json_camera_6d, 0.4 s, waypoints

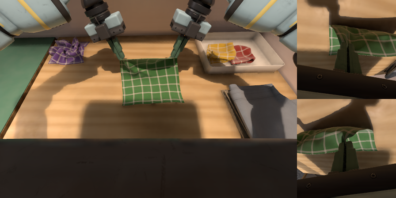R 100 -170 424, -31 63 71, 95 20 24, 2. L -106 -165 428, 30 63 71, 95 -19 -23, 2. Base. Head 0 62. Camera 1220, 0 -47 -88
{"right": {"position": [0.100, -0.170, 0.424], "rotation": [-0.005, -0.751, 0.661, 0.950, 0.203, 0.238], "gripper": 0.002}, "left": {"position": [-0.106, -0.165, 0.428], "rotation": [0.005, -0.748, 0.664, 0.955, -0.194, -0.225], "gripper": 0.002}, "base": [0.000, 0.000, 0.000], "head": [-0.001, 1.080]}

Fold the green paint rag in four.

{"right": {"position": [0.100, -0.196, 0.469], "rotation": [-0.008, -0.805, 0.593, 0.949, 0.181, 0.257], "gripper": 0.000}, "left": {"position": [-0.106, -0.191, 0.473], "rotation": [0.003, -0.801, 0.599, 0.957, -0.172, -0.234], "gripper": 0.000}, "base": [0.000, 0.000, 0.000], "head": [-0.001, 1.080]}
